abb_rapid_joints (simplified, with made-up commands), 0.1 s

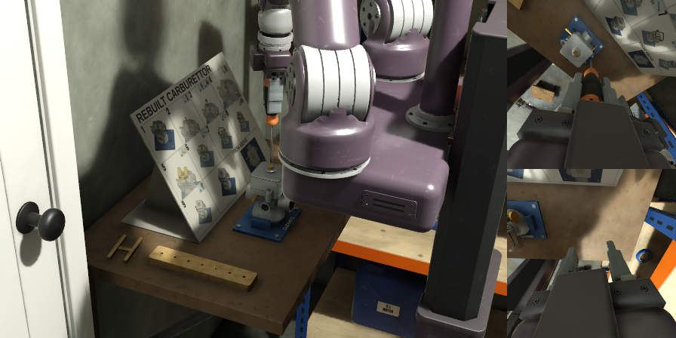R joints 42 12 68 83 0 18 -56, 287 -397 172, -1 1 -100, 22 -97 -1, 50. L joints -60 40 25 71 0 45 94, 301 -220 262, 0 1 -100, 56 -83 -1, 33. Torso joints 873. Base. Camera -191 1050 852, 34 -81 -48, -92 -40 3
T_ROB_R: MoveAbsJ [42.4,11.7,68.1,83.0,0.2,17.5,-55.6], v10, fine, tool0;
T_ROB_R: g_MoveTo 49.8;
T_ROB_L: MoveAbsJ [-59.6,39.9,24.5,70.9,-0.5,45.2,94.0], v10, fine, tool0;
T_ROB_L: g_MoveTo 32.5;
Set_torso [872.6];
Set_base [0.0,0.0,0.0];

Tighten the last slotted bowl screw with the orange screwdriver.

T_ROB_L: MoveAbsJ [-59.5,40.0,24.6,70.9,-0.3,44.7,81.3], v10, fine, tool0;
T_ROB_L: g_MoveTo 23.2;
Set_base [0.2,0.1,0.0];
